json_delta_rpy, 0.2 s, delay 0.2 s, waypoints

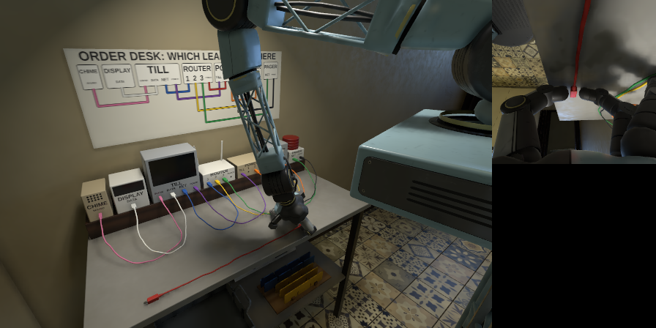R 438 -77 810, -2 -50 -87, 99 -15 6, 17, tips 0 -21 157, 30 125 156, 0 19 160, -30 125 157. Base. Camera 67 530 1366, 68 -62 -40, -68 -73 -2

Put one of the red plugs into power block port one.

{"arm": {"position": {"x": 0.7, "y": 0.1, "z": -3.3}, "rotation": {"roll": 0.2, "pitch": 0.0, "yaw": -0.8}, "thumb": {"thumb_x": 0.0, "thumb_y": 0.4, "thumb_z": 0.1}, "index": {"index_x": 0.0, "index_y": -0.8, "index_z": 0.8}, "middle": {"middle_x": 0.0, "middle_y": -0.4, "middle_z": -0.2}, "ring": {"ring_x": 0.0, "ring_y": -0.9, "ring_z": 0.5}}}
